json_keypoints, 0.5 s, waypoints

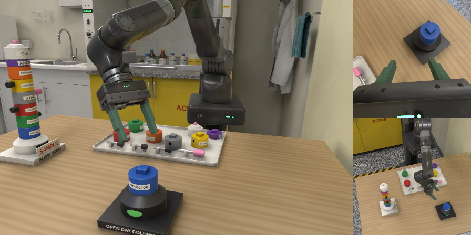R 735 -214 131, 40 43 -81, 73 -68 0, 71. Base. Camera 1275 -80 331, -95 -8 -28, -9 100 1
{"arm": {"points": [687.5, -265.5, 228.9, 702.0, -183.4, 131.3, 768.7, -245.2, 131.6]}, "base": [0.0, 0.0, 0.000]}

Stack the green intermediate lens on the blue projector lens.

{"arm": {"points": [498.4, -305.6, 224.6, 527.9, -228.0, 126.8, 581.0, -301.8, 126.5]}, "base": [-0.1, -0.1, 0.000]}
